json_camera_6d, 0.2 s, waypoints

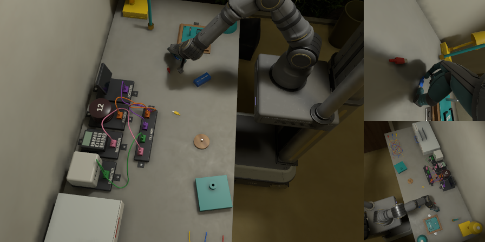R -16 -272 1299, 16 23 96, -73 -62 27, 17, tips 14 19 90, 14 60 91, 6 37 55. Base. Camera 1047, 4 -44 -90
{"arm": {"position": [-0.016, -0.272, 1.299], "rotation": [-0.662, 0.746, -0.070, -0.733, -0.625, 0.268], "gripper": 0.017, "thumb": [0.014, 0.019, 0.090], "index": [0.014, 0.060, 0.091], "middle": [0.006, 0.037, 0.055]}, "base": [0.000, 0.000, 0.000]}

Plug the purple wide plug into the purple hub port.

{"arm": {"position": [-0.015, -0.259, 1.293], "rotation": [-0.800, 0.600, 0.003, -0.562, -0.752, 0.345], "gripper": 0.014, "thumb": [0.014, 0.020, 0.089], "index": [0.015, 0.056, 0.090], "middle": [0.006, 0.037, 0.056]}, "base": [0.000, 0.000, 0.000]}
